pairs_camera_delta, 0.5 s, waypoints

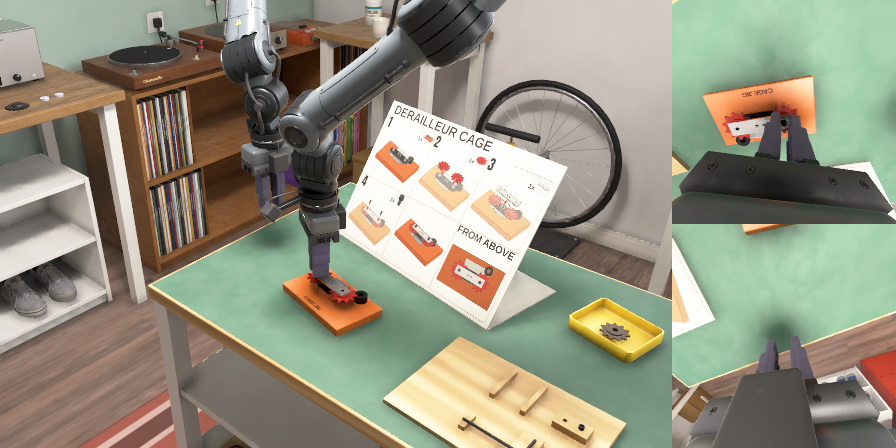R -130 -47 1303, -1 87 49, -81 28 -52, 20. L -30 76 1171, 0 87 49, -27 -47 84, 14. Base. Camera 1539, 0 -87 -49

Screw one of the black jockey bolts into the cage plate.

R: position x=+1 y=+1 z=+0 rotation rx=+0.0 ry=+0.4 rz=+0.3 | L: position x=+1 y=+0 z=+0 rotation rx=+0.4 ry=-58.1 rz=-32.4 | base forward=+0 left=+0 turn_left=+0.0
